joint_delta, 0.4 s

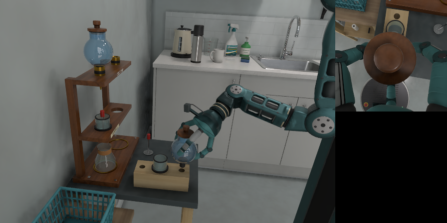R joints 28 -13 113 60 -79 75, 430 -31 149, 57 5 -82, -34 -90 -28, 81, tips 0 -49 152, 43 25 152, -41 24 152. Torso joints 711. Camera 493 678 588, 0 -92 -40, -100 -3 5

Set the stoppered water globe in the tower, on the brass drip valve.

R503546536483469580485t500517497i479488496m521487495
